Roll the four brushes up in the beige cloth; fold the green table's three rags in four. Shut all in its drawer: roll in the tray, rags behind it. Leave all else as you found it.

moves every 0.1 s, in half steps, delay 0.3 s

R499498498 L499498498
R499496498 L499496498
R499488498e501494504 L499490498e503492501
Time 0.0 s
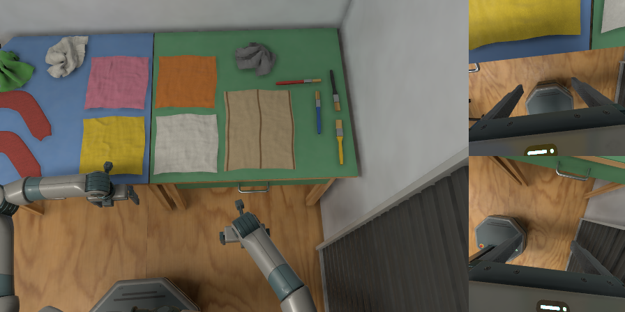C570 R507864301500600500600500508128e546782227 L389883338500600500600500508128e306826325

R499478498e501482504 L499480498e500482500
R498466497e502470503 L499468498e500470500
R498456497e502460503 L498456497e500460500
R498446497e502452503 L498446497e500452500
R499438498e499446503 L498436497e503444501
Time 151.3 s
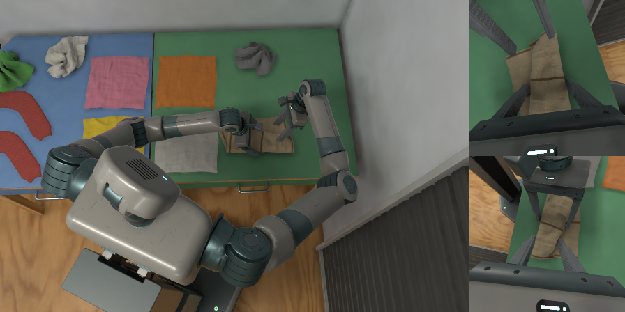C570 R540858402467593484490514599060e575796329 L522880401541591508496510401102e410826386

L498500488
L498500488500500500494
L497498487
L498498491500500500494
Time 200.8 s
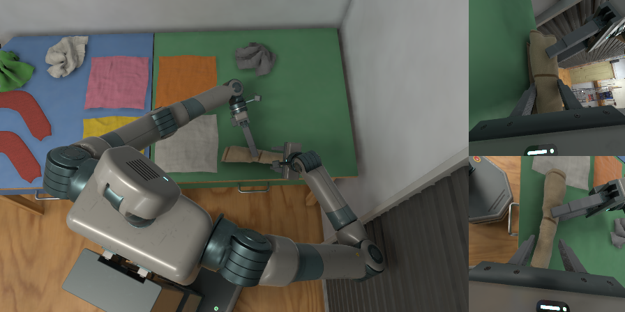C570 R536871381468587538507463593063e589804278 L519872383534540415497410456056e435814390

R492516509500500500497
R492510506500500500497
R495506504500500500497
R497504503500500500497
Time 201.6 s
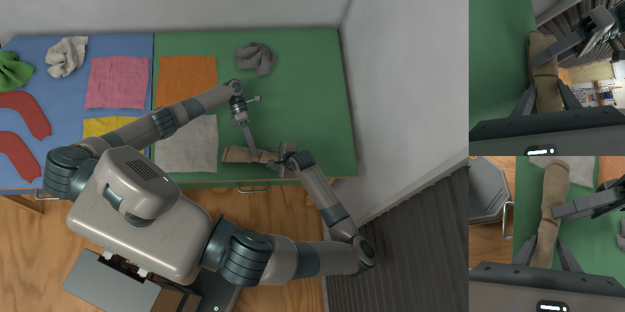C570 R533878384468587537507463593053e586807281 L519872383534540415497410456056e435814390

R497498500500500500497
R497498500500500500497
R497498500500500500497
R499498498500500500497
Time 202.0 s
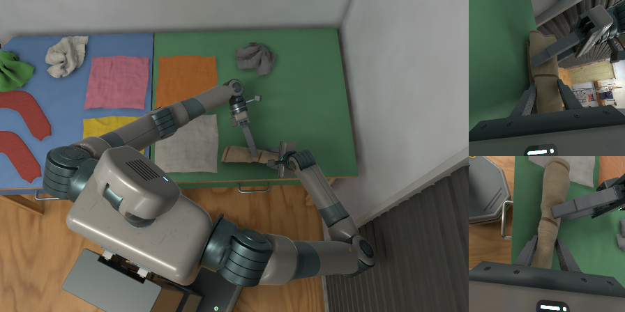C570 R533878385468587538507462592047e586808281 L519872383534540415497410456056e435814390

R499498498499500498497
R499498498499500498497
R497498500500500500497
R497498500500500500497
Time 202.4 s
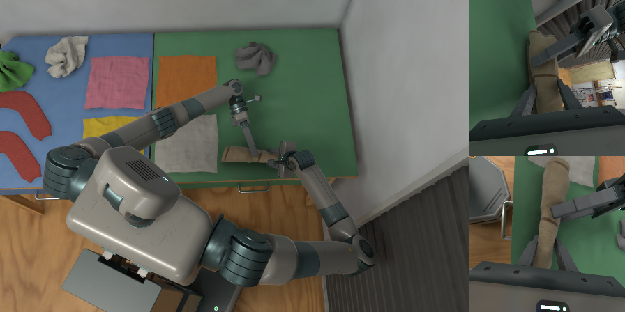C570 R533878385468587538507462592041e586808281 L519872383534540415497410456056e435814390

R497498500500500500497
R497498497500500500497
R496498498500500500497
R496500498500500500497
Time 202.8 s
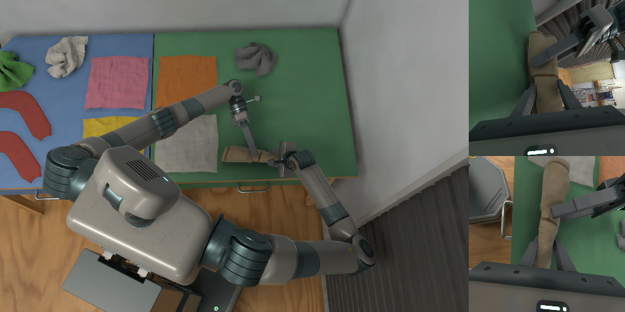C570 R533878385468587538507463593035e586808281 L519872383534540415497410457056e435814390

hold
R499500498499500498497
hold
R497498497499500498497
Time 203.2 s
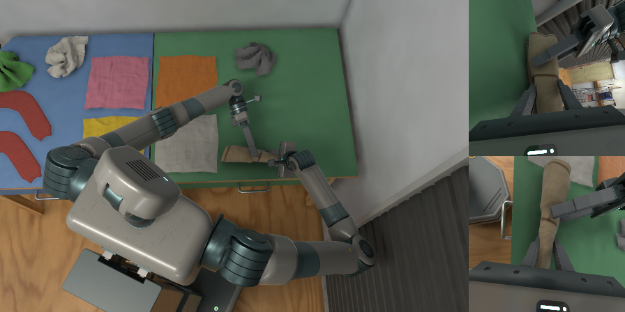C570 R533878385468587538507462592032e586808281 L519873383534540415497410457056e435814390

hold
R496498498500498500497
R497500500
hold
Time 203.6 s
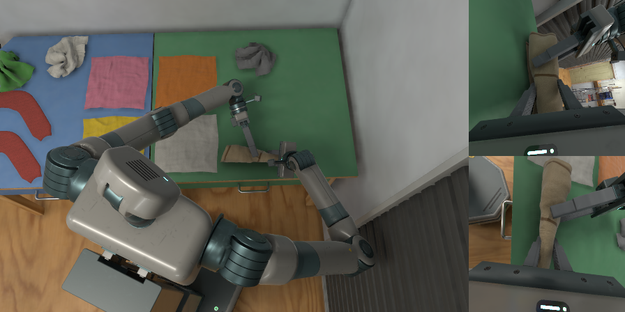C570 R533878385469587538507462592027e586808281 L519872383534540415497410457056e435814390

hold
hold
hold
R497498500500500500497 L496496495
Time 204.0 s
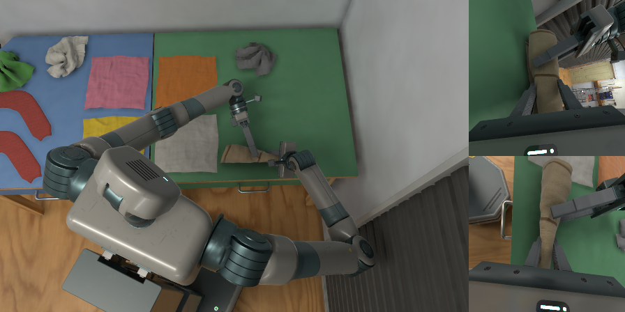C570 R533878385468587538507462592025e586808281 L519873383534540415497410457056e435814390

L498494494500500500517
R499498498500500500497 L498492494
L497488497
R497498500500500500497 L491492505
L489486515
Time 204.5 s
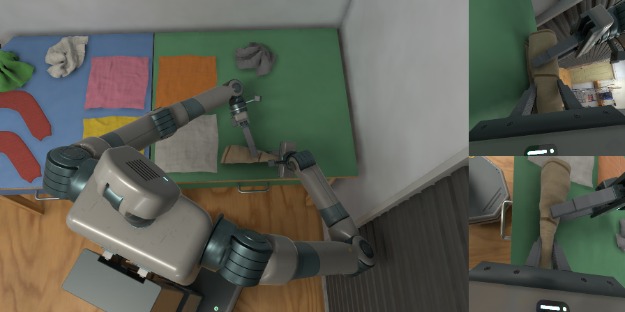C570 R533878385468587538507462592020e586808281 L519872383534540415497410457072e434814390

R497498500500500500497 L483480530
L479476541
R499496498499500498497 L477474548
L476474549502500499497
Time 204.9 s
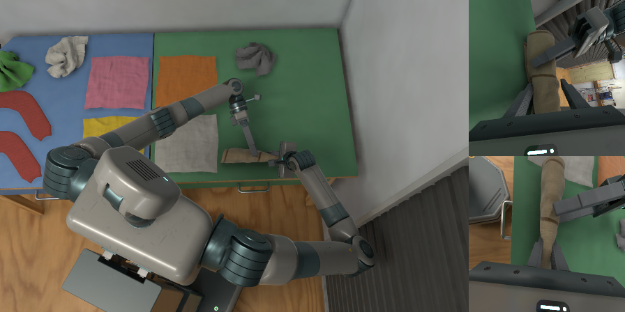C570 R533878385468587538507462592018e586808281 L518870386534540415497410457073e433814391

R497496500497500500497 L476472546504500499500
R497498500493500501500 L473472543510500499497
R497498500483500501500 L473470543520500499500
R497498500476500502500 L471468543529500497497
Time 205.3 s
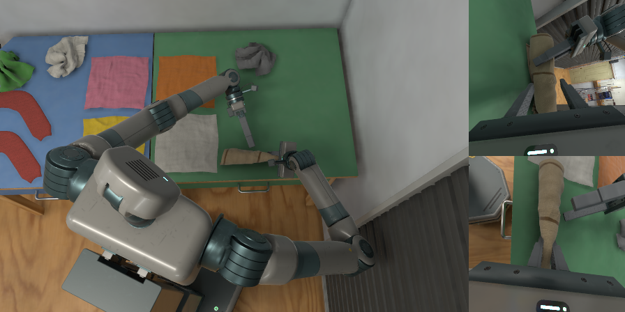C570 R534878385468587538507463593017e586808281 L515866393535540415497410456070e433810395

R497498503470500502500 L471468540536500496500
R496498501464500501500 L471470537539500496497
R498498501464500501500 L471476527540500498500
R498496501464500501500 L473482517539500496496
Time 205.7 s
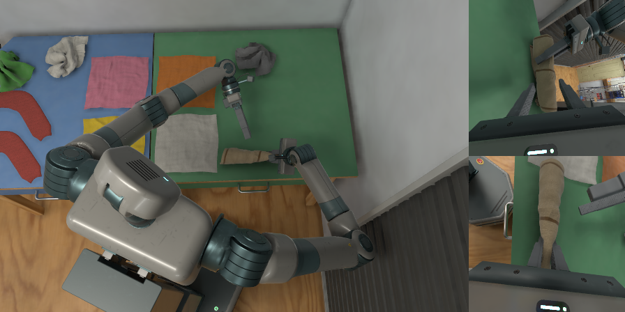C570 R533879385467591525507476597017e586807288 L510861402535554423496419441061e423810399

R497496500467500501500 L474488506536500496500
R497496500467500501500 L476492496533500496496e443506506
R497496500469500503500 L478496490531500497500
R498498501469500503500 L477498485529500497496
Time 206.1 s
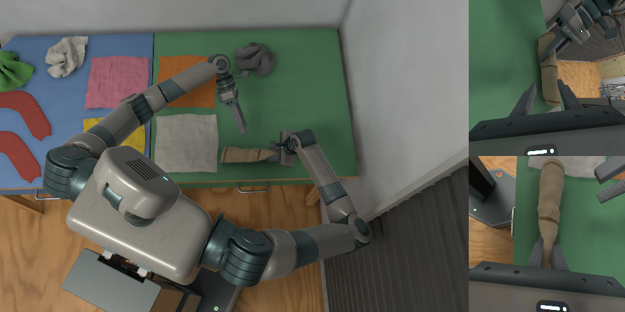C570 R533879385466594506508496600017e584806300 L506858405536569437495434425053e411812401

R498498501470500502500 L477498482527500498500
R497498500469500500500 L478498480527502498496
R500496500467500501500 L478500480529502497500
R500496500467500501500 L478500480529500497496
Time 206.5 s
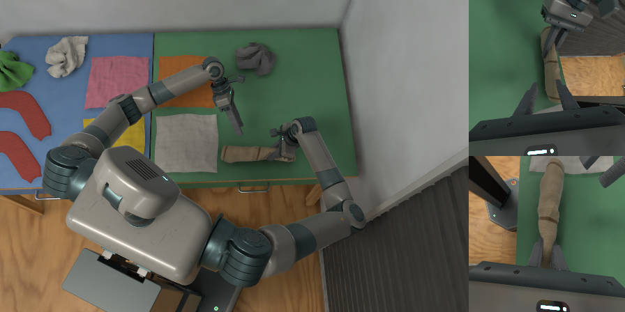C570 R533879386465593491508512599017e580805310 L503858403537577449494447416049e401814401

R500498500466500503500 L475502482531500497500
R498496501467500501500 L475502482531500497496
R498496501466500503500 L472506482533500499500
R498494501466500503500 L472508482533500499496
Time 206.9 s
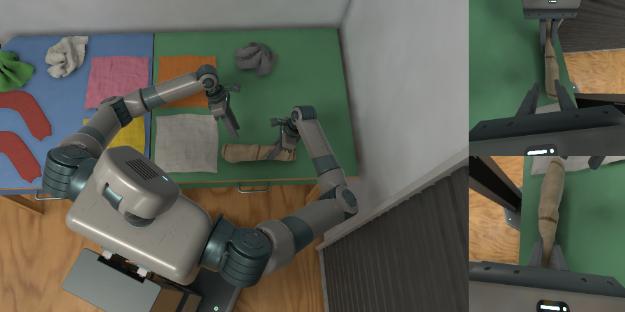C570 R533879386464589471507533594017e575803321 L499859400538586465494465407037e394815400

R497496500464500501500 L472510485534500497500
R498494501466500503500 L473510483531502497500
R498494501474500501500 L480506488523502496500
hold
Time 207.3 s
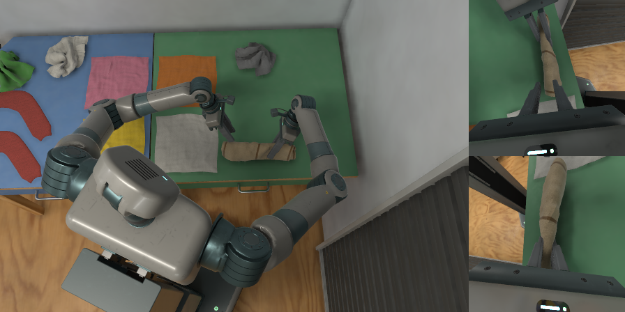C570 R533878386462582456507550587017e567802333 L495860398539590480493481402033e387817397

L495500497504500499500
L499498498501500502497
R500498497
hold
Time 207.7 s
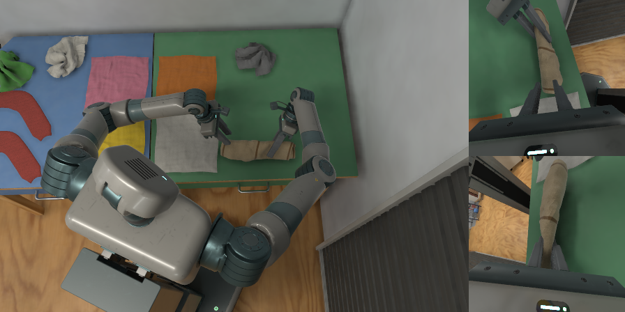C570 R533878387462576447507559580017e560800341 L493861396540591489492491401032e383818396

hold
hold
R499496498498500501506
R498492501496500501513
R498490504
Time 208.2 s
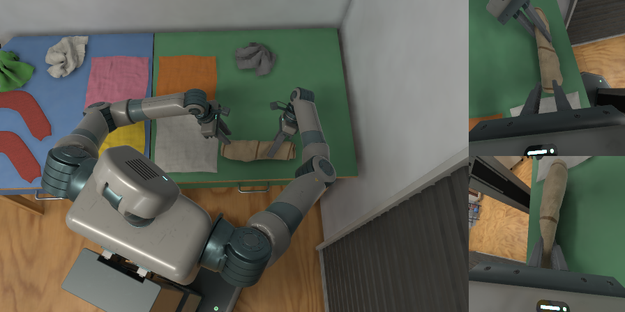C570 R533878387462576447507559580017e560800341 L493861396539591489492491401030e383818396

R498490507496500501500
R501488507497500500500
R503486510497500500503
R506482513
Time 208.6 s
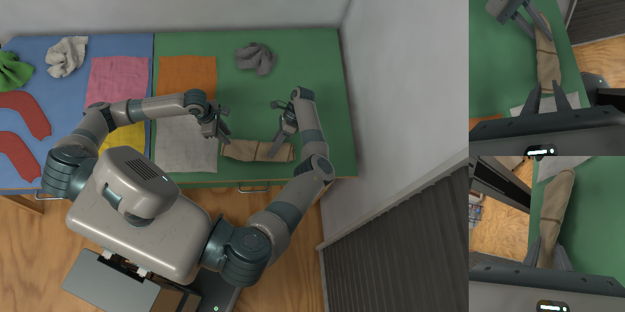C570 R533877388461575446506561579030e559799343 L493861396539591489492491401030e383818396

R507478518
R508476519
R511474519502500499503
R511474517
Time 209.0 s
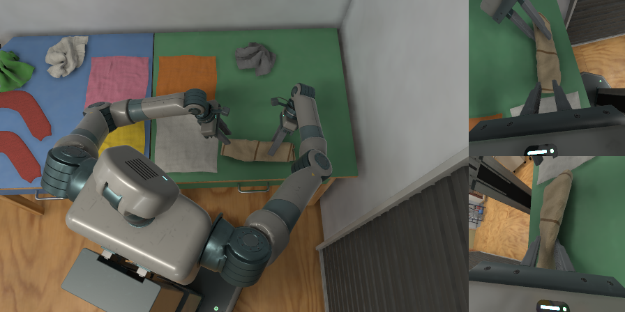C570 R534875390461574445506562578034e556797347 L493861396539591489492491401030e383818396

R513472515
R512472511503498500500
R512472508506498501505
R514472507513500500500
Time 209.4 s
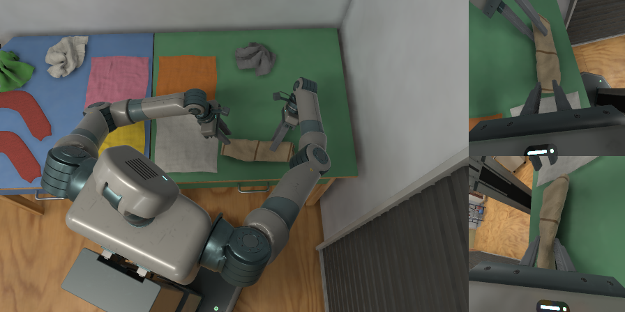C570 R536871394462574445507562579037e556794350 L493861396539591489492491401030e383818396

R516470507517500499503 L500498497
R518468506523500499500
R518468506527500498503
R519466505533500499500
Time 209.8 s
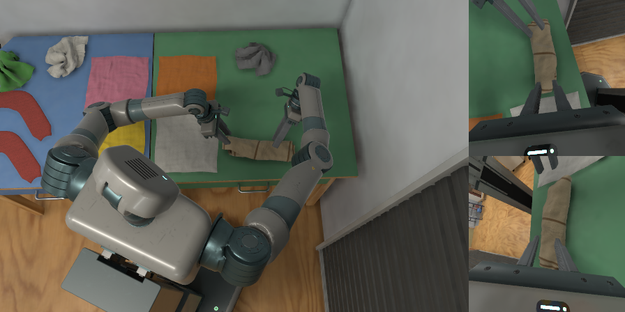C570 R539867396462577449506557582045e560792347 L493861396539591489492491401030e383818396

R518466503537500498503e571496433
R520464502540500498500
R518464500540500498500
R513474500528500500500
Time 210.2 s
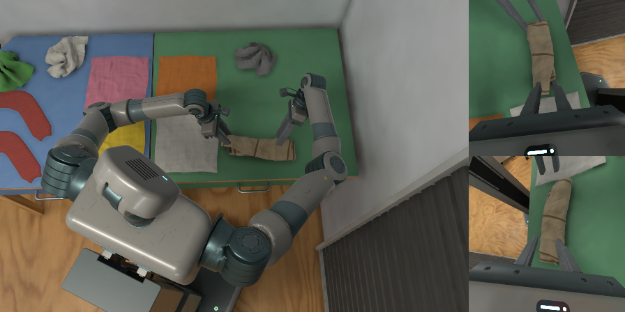C570 R542862397463585461507544589051e572792337 L493861396539591489492491401030e383818396

R506484498
hold
hold
R497498500
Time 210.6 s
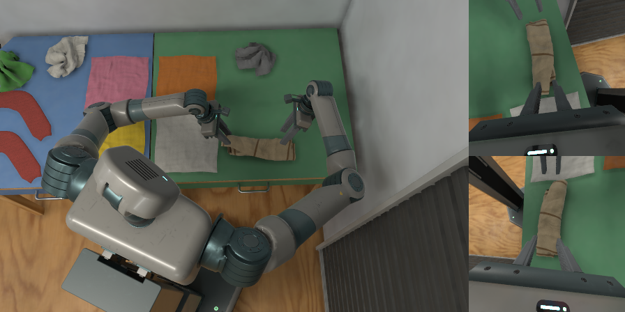C570 R545857397465591480507524597051e580792327 L493861396539591489492491401030e383818396

hold
B500499504
B501498514
B501495530
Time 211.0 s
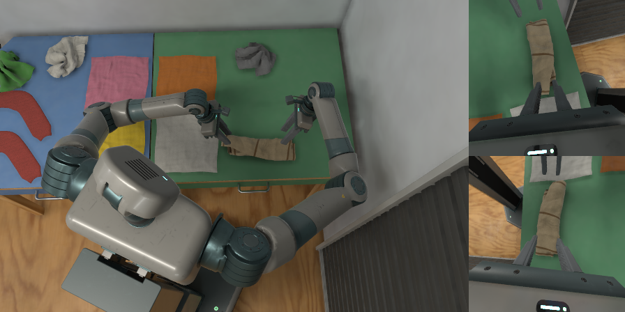C570 R545857397464591480507524597051e580792326 L493861396539591489492491401030e384818396

B502492546
B502490558
B503489567
B503488572
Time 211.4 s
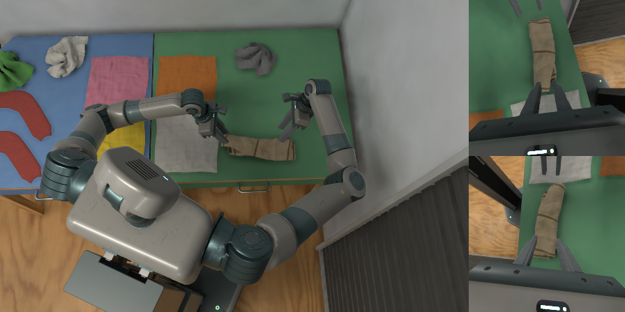C570 R537857405466591477499524597051e578792337 L486861400540591492500491400030e377818391

B503487574
B503488571
B503489564
B502491553
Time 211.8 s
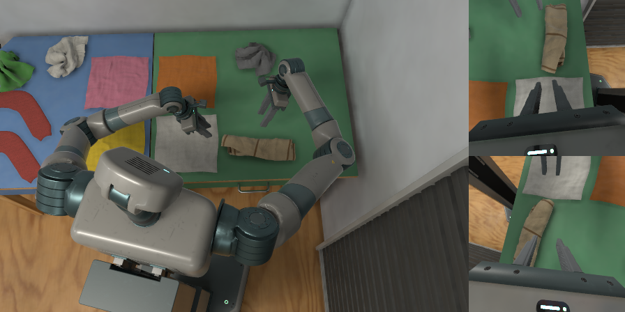C570 R518857419470591471482524595051e569792363 L468861405541591499518491402030e361818375

B502493540
B501496525
hold
hold
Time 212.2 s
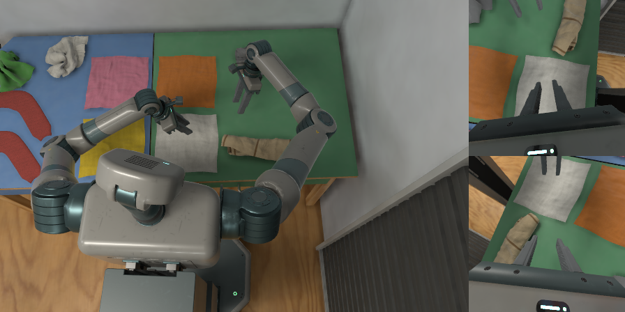C570 R498857430476591466466525591051e559792382 L451861407540591506535491407030e351818360

hold
hold
hold
E503500
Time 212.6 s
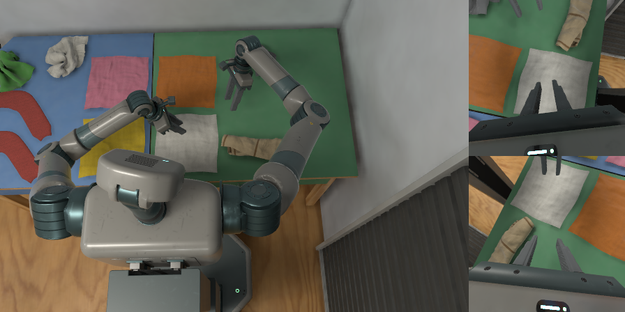C570 R494857431477591466463524590051e558792383 L448861407540591507537491408030e350818358

E515502
E528504
E531504
hold
hold
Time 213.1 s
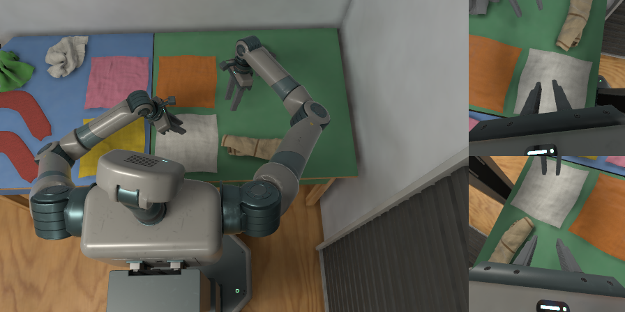C570 R494857431477591466463524590051e558792383 L448861407540591507537491408030e350818358

hold
hold
hold
hold
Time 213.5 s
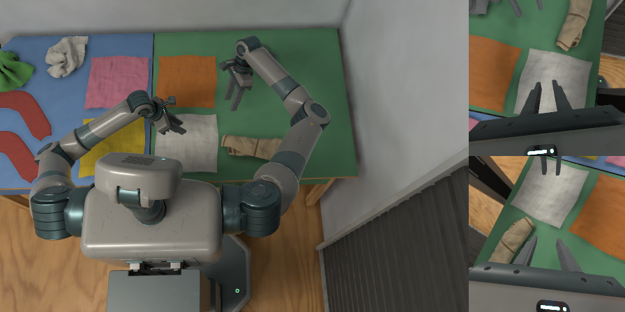C570 R494857431477591466463524590051e558792383 L448861407540591507537491408030e350818358

hold
B500504500
B499515500
B499530500
B498540500
B498539500
B498526500
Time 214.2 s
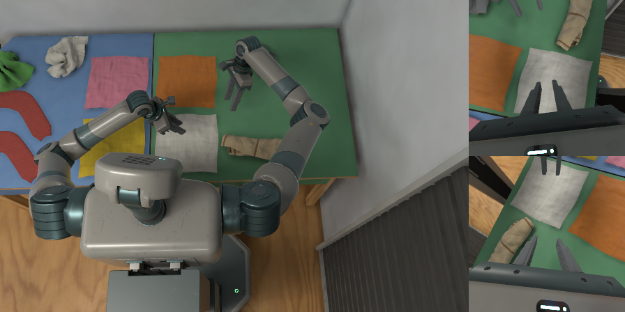C570 R490857431476591466463524590051e552792383 L444861407539592507537491408030e344818358

hold
hold
hold
hold
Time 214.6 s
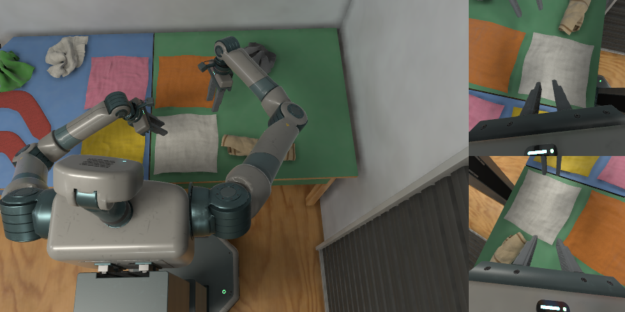C570 R474856429478591466463525590051e540792382 L428861405541591508537491408030e333818357

hold
hold
hold
hold
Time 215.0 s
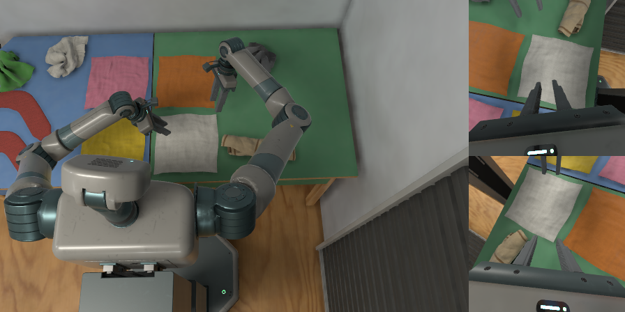C570 R479857430476591466463524590051e541792382 L433861406540592507537491408030e334818357

hold
hold
hold
hold
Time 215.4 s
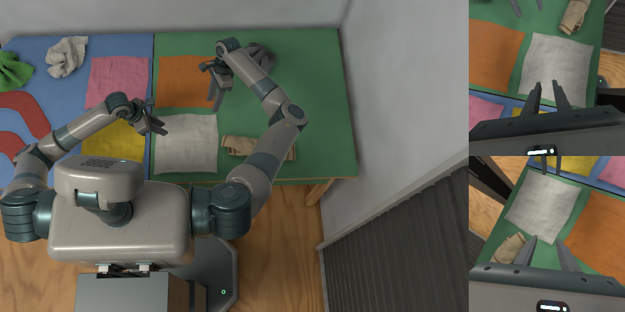C570 R477857430477591466463524590051e541792382 L431861406540591507537491408030e333818357

hold
R498504496502496502500 L496504504502512500500
R495512494504490504497 L493508511502524500503
R495518493507486505500 L492514517504534500500
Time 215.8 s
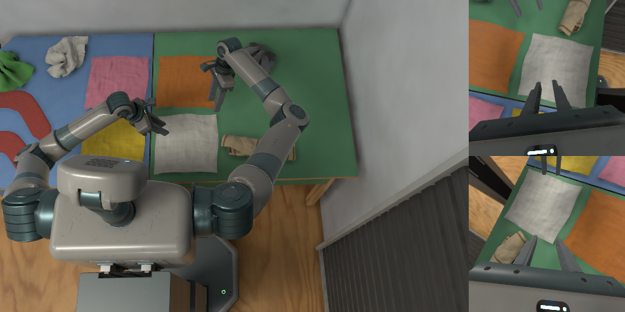C570 R477857430477591466463524590051e541792382 L431861406540591507537491408030e334818357

R493520493507484505500 L490516519504538500500
R493520493507486505500 L490516519504540502500
R493520493507486505497 L490514519504540502500
R493520493507486505500 L492514519504540502500
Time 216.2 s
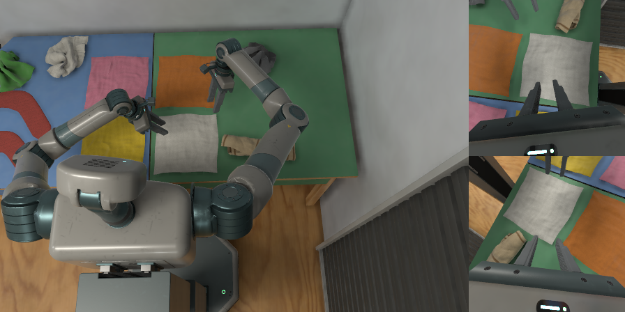C570 R477859429477592467457521588048e541793381 L430863408541591502522493403033e333815360

R495520493507484505500 L492514519504538500500
R495520493507484507500 L492516519504538500500
R493520493507486507497 L490514519504538500500
R493520493507486507500 L490514517504538502500
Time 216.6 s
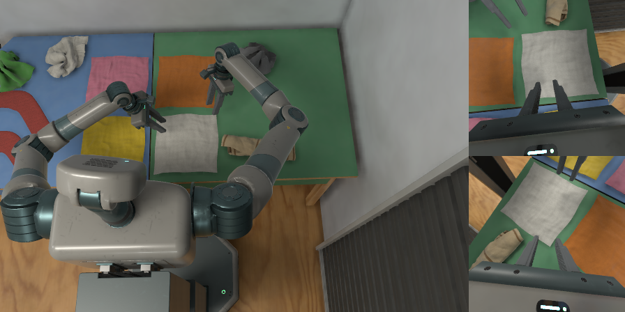C570 R476863428477592468450517585045e541795380 L429866411540591496502494400033e334812364

R493520493507486505500 L490514517504538502500
R493520493507486505500 L492514517504538502500
R493520495507486505497 L490514519504538500503
R493518493507484505500 L490516519504540500500
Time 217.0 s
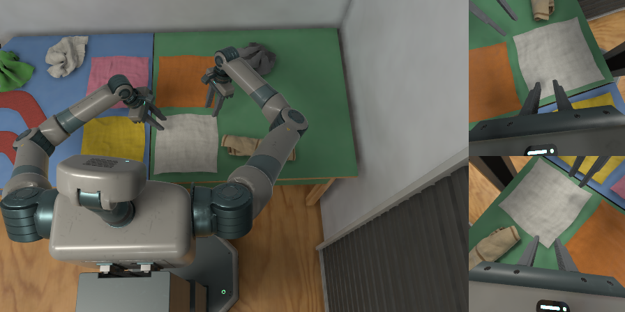C570 R475867427476592470441511580042e541797379 L427869415538592488477497403033e336809368

R495520493507484505500 L490516519502540502500
R493520493507484505500 L490514519504538502500
R493520493507486505500 L492514519504538502500
R493520493507486505500 L492514519504538502500
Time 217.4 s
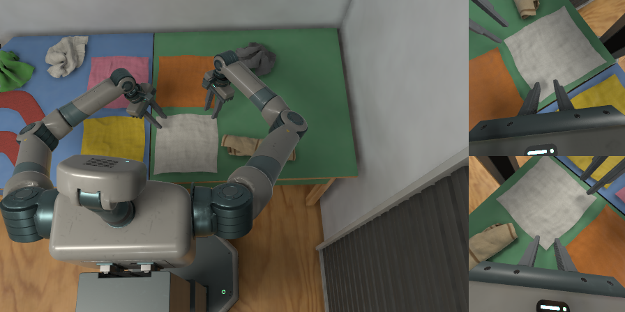C570 R474870427476593471435507576039e541798378 L426872418535592482458498409036e340806373

R495518493507486505497 L490514517504536502500
R495512494 L493510511502526500500
L496504504502514500500
L498500500
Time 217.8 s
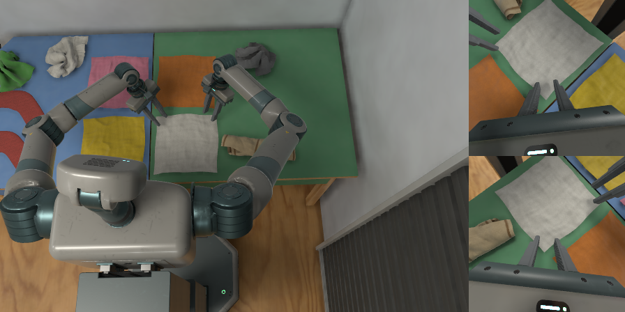C570 R473874426475593472428502569036e540800377 L425875422529593476437499422036e345804377

hold
R500498498
hold
hold
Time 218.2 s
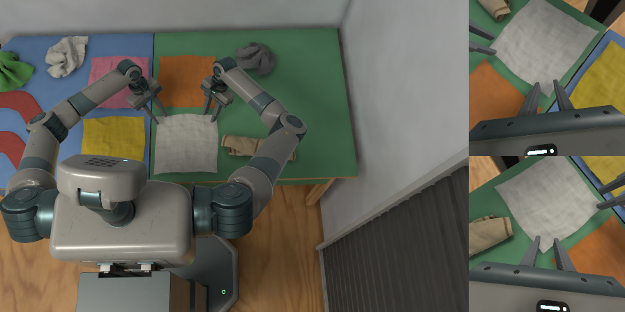C570 R472875426475593473427500568036e540800376 L424875423528593475432500426036e347803378

hold
R498510496 L502510496
R495520494 L501520494
R495526493 L503528494
R497526494 L503526494
R498520496 L504520496
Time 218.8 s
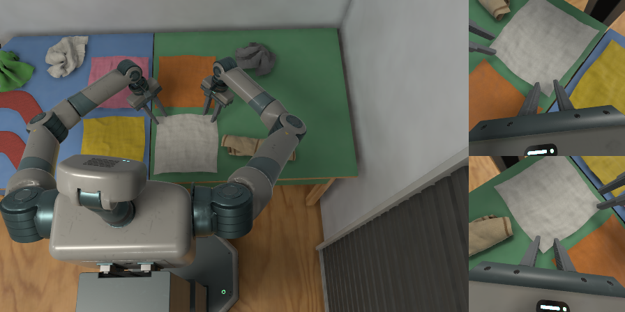C570 R472877425475593473427500568036e540801376 L424878423528593475432500426036e347804378

R498516498 L500516496
R498512498 L498512498
R500510498 L498510498
hold
